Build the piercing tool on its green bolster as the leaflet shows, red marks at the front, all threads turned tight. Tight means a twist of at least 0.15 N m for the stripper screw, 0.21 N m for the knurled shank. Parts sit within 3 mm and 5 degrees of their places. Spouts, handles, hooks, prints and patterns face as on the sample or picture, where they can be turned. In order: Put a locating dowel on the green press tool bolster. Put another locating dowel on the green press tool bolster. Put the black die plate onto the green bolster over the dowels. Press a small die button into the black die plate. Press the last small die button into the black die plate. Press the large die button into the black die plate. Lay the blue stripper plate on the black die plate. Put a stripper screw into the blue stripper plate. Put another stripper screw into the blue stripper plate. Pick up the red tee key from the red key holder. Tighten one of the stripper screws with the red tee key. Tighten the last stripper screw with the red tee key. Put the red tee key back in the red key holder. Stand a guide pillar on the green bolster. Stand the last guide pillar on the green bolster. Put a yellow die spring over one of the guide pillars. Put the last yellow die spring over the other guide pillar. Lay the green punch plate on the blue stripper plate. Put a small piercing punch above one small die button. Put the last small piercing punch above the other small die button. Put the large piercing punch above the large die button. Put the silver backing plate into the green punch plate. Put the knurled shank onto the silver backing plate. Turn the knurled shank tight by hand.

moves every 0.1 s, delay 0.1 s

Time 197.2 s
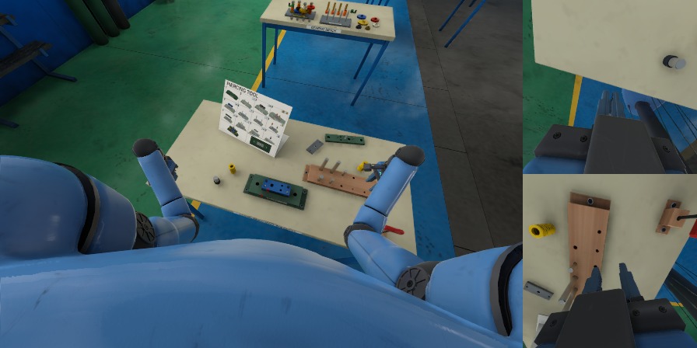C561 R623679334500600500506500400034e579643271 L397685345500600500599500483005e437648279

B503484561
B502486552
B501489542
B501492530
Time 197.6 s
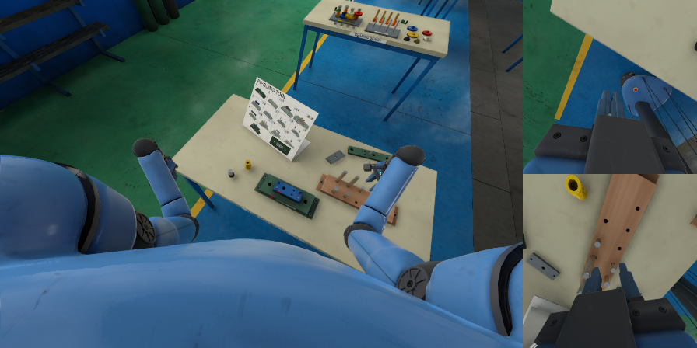C561 R623679334500600500506500400034e579643271 L397685345500600500599500483005e437648279

B501495517
hold
hold
hold
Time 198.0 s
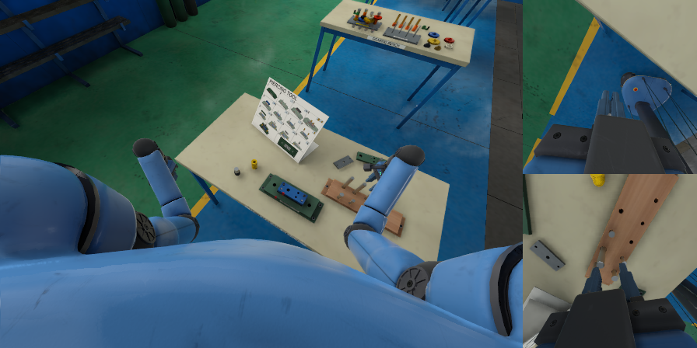C561 R623679334500600500506500400034e579643271 L397685345500600500599500483005e437648279

hold
R499504505500496500504
R499508510500492500500
R499510512500491500500
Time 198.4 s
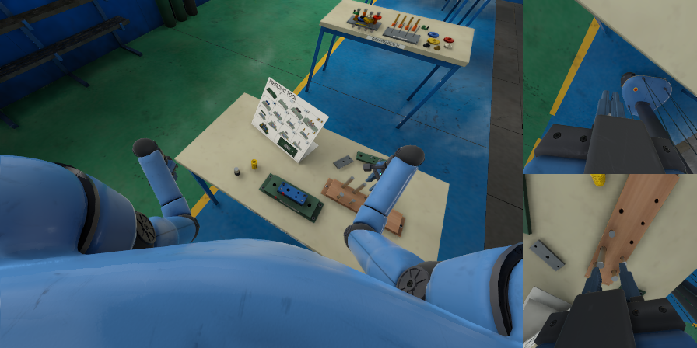C561 R623679335500600500508500400034e579643272 L397685345500600500599500483005e437648279

R499509511500491500500
R499505507
R500501502
hold
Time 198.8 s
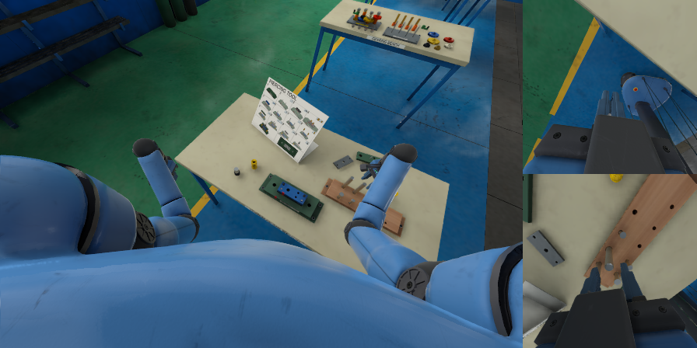C562 R622683339500600500519500402038e579642274 L397685345500600500599500483005e437648279

hold
hold
hold
R500505500
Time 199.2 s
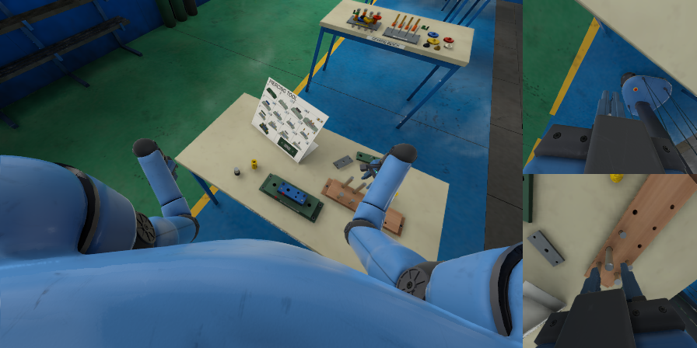C561 R623683339500600500519500402038e579642274 L397685345500600500599500483005e437648279

R500511500
R500520500
R500527500
R500530500
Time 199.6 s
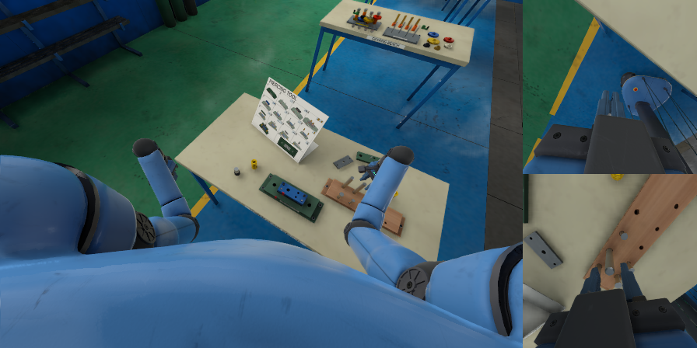C562 R623688339500600500519500402038e579642273 L397685345500600500599500483005e437648279

R500529500
R500522500
R500514500500499500470
R500507500
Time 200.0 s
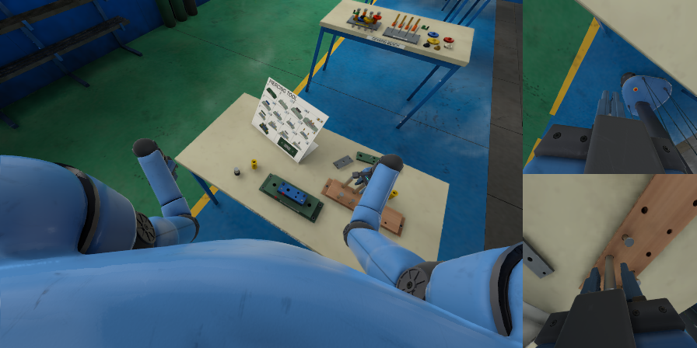C561 R623700339500600500519500402038e578642273 L397685345500600500599500483005e437648279

R500503500
hold
hold
hold
